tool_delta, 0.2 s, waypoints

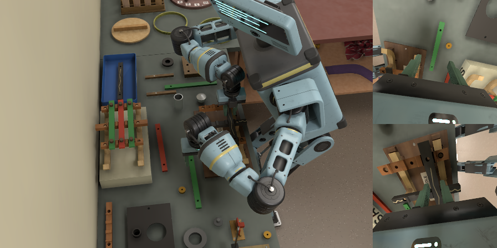R 160 1358 1179, 1 100 1, 99 -1 11, 27. L 22 1290 885, 1 100 0, -99 1 -11, 66. Base. Camera 1459, -1 77 64, 100 2 0

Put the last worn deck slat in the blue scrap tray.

R500500511500500500500 L500500500
